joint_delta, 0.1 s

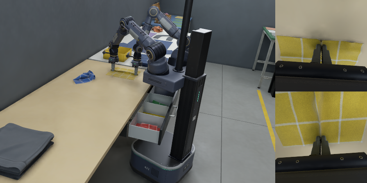R joints -32 63 -7 109 -33 21 39, 372 -10 816, -1 0 -100, 35 -94 0, 2. L joints -16 72 -10 69 -15 45 44, 570 64 814, 0 0 -100, 34 -94 0, 3. Torso joints 579. Base. Camera -880 1708 1633, 52 -74 -42, -79 -61 8

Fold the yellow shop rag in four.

R491480508507507517502498 L498477500517500505497497 B500500500
